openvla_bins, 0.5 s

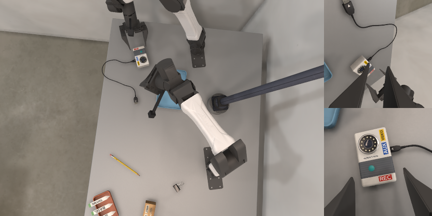R -119 -303 985, 12 66 75, -96 26 -7, 75. L -75 -89 845, -57 -28 77, -67 -38 -64, 26. Camera 1845, 2 -13 -99

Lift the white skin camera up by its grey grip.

136 145 153 127 132 126 255 128 128 128 128 128 128 89
